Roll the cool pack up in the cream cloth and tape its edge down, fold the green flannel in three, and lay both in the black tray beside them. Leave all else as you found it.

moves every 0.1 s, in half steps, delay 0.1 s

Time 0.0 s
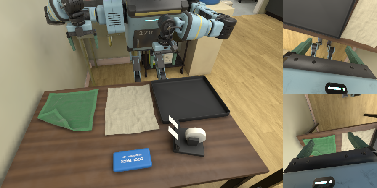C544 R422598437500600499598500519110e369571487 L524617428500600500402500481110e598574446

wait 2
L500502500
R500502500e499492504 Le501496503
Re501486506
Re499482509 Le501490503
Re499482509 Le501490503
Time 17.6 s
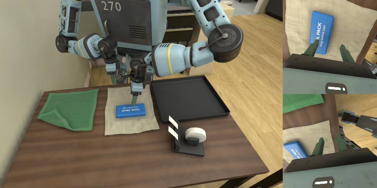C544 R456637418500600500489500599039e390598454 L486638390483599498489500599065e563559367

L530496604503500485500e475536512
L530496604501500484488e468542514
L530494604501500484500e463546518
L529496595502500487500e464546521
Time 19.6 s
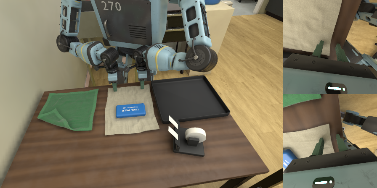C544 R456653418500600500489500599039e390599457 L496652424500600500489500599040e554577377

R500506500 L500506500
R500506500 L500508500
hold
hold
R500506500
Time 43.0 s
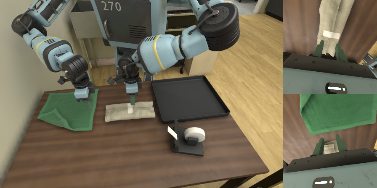C544 R434634369500600500489500599038e376562416 L486630374500600499489500599038e552539358

hold
hold
hold
hold
Re501508503
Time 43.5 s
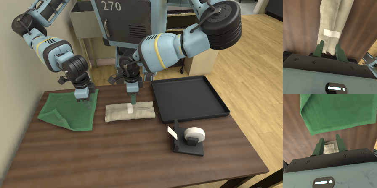C544 R434634369500600500489500599038e376562416 L486630374500600500489500599038e552539358

R500500500e506530516
Re512550528
R502500501e517554531
Re522554532
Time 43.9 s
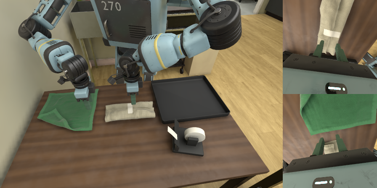C544 R434634369500600500489500599038e378571421 L486630374500600500489500599038e552539358

Re526550530
Re530548530
Re534548531
Re538546529
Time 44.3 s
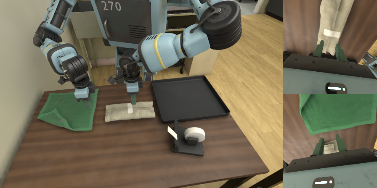C544 R434634369500600500489500599038e385582427 L486630374500600500489500599038e552539358

R502500501500500500500e539542527
Re544540528
Re548536526
R500502500500500500500e551534525
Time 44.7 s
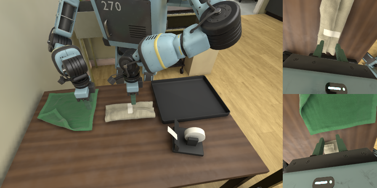C544 R434634369500600500489500599038e394591433 L486630374500600500489500599038e552539358

Re548528521
hold
hold
R500500500
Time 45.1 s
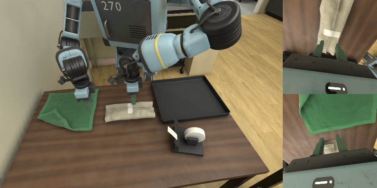C544 R434634369500600500489500599038e401594436 L486630374500600500489500599038e552539358

hold
hold
R472502505501508503500 L463504518499500504500
R445506508502514508500 L425506538500500507500
R434508510502516508500 L409508547502500508500
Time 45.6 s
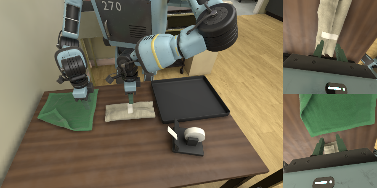C544 R428635370497600500494499600038e398594438 L478631378498600500490500599038e545543358

R433506509502518508500 L409508547499500509500e423526505
R437506510500518510500 L415508546499500509500e423522510
R438506508500516510500 L415508546499502509500e427526515
R435506509502516508500 L413508545499502509500e428528520
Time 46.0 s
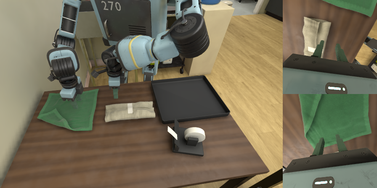C544 R414636372490599502508499600038e392594441 L459633389491600499490500600038e528548360

R436506512502516508500 L412508546500500510500e428526523
R436506512500516510500 L410508545500500510500e427524528
R439508511500516510500 L415510546499500509500e430526531
R437506510502516508500 L414506543498500510500e432522535
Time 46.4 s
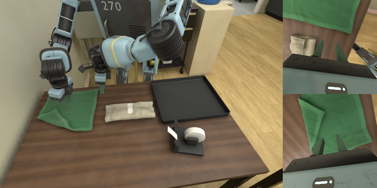C544 R400637375484599504520499598038e386593445 L439635399485599499490500600038e512554367

R435504509502516508500 L413506545499502509500
R437504510500516510500 L413508545499502509500
R440506509502516508500e488498511 L422508543499500509500
R464504507501510506500 L453504526
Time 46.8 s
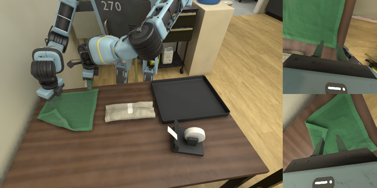C544 R386638377478597508532500595038e382592447 L421637409478598498491500600038e498559376

hold
hold
hold
L500500500
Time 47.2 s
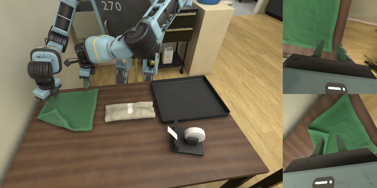C544 R384638377477597508534500594038e382592448 L419637410478597498491500600038e496559378

hold
R500514493500502500500
R499536480500506500500
R499550477
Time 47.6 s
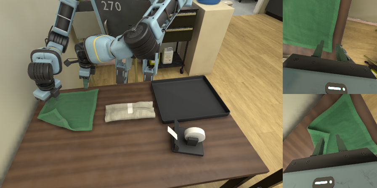C544 R384642375477597509536500593038e383592446 L419637410478597498491500600038e496559378

R499550487500502500500
R498540496
R500526500
R499516497
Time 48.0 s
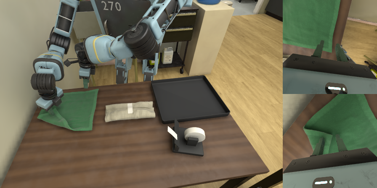C544 R384651374477597509536500593038e385593444 L419637410478597498491500600038e496559378

R499508494
R498504492500500500493
R497504491
R496504492501500498490
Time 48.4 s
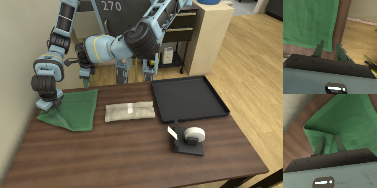C544 R383651372477597509537500593030e386592443 L419637410478597498491500600038e496559378

R497504493
R497504493500500500490
R496504492500500500490
R495504494502500501495
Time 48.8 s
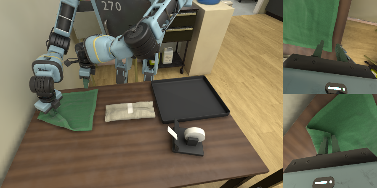C544 R383651370478597509536500593013e386592441 L419637410478597498491500600038e496559378

R496504492
R498504496500500500495
R499504497
hold
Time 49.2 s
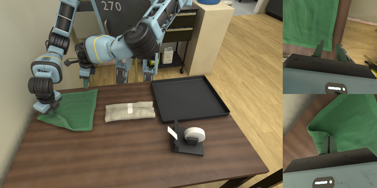C544 R382651369477597509536500593002e386591440 L419637410478597498491500600038e496559378

hold
R494482488
R488462472
R482458456
R482468446
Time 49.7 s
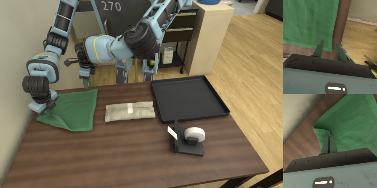C544 R380645364477597509536500593002e386588435 L419637410478597498491500600038e496559378

R478484441
R477498438
R481516443
R482526449
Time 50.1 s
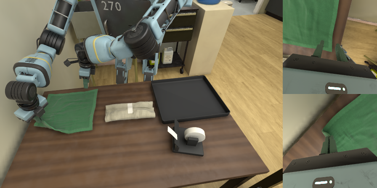C544 R375645350478597509537500593002e390579421 L419637410478597498491500600038e496559378

R486532461
R489534473
R495524487
hold
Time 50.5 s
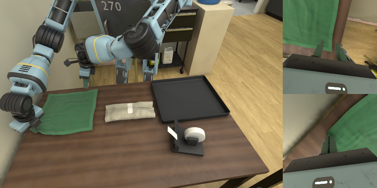C544 R372651344477597509537500593002e397570410 L419637410478597498491500600038e496559378

hold
R499502502
hold
hold
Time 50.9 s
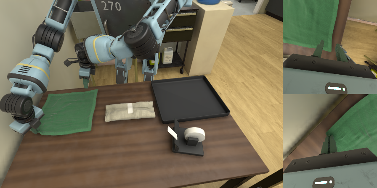C544 R372651344477597509537500593002e397570410 L419637410478597498491500600038e496559378

R502500501501500498511
R502500501501500498528
hold
R498498499
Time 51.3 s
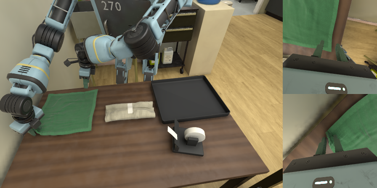C544 R372651344478597509536500593030e397570410 L419637410478597498491500600038e496559378

R496488495
R496476492
R496470495
R497472501500498500503
